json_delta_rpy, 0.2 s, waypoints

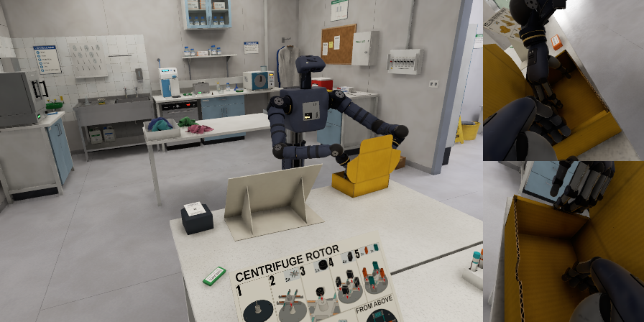R 560 -3 31, -6 4 -100, 55 84 0, 83, tips 15 -2 125, 21 96 125, 4 96 125, -13 97 121, -27 95 107. L 555 171 94, -5 -4 -100, -11 99 -3, 26, tips 15 -25 124, 21 -67 125, 4 -66 124, -13 -69 122, -28 -71 109. Base. Camera 1778 -1068 726, -89 31 -34, 34 94 -5

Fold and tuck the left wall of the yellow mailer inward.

{"right": {"position": {"x": 3.7, "y": 0.5, "z": -8.1}, "rotation": {"roll": 0.0, "pitch": 0.0, "yaw": 2.0}, "thumb": {"thumb_x": -0.6, "thumb_y": -0.1, "thumb_z": 0.0}, "index": {"index_x": 0.0, "index_y": -0.4, "index_z": 0.0}, "ring": {"ring_x": 0.0, "ring_y": 0.2, "ring_z": 0.0}, "little": {"little_x": -0.2, "little_y": 1.3, "little_z": -0.9}}, "left": {"position": {"x": 2.1, "y": 2.3, "z": 3.9}, "rotation": {"roll": 1.3, "pitch": 1.0, "yaw": -0.1}, "grip": 0.36, "thumb": {"thumb_x": 0.4, "thumb_y": -0.6, "thumb_z": 0.0}, "index": {"index_x": 0.0, "index_y": -7.0, "index_z": 2.0}, "middle": {"middle_x": -0.9, "middle_y": -11.1, "middle_z": 4.3}, "ring": {"ring_x": 0.0, "ring_y": -0.1, "ring_z": 0.0}, "little": {"little_x": 0.1, "little_y": -0.1, "little_z": 0.0}}, "base": {"forward": -0.3, "left": 0.0, "turn_left": 0.0}}
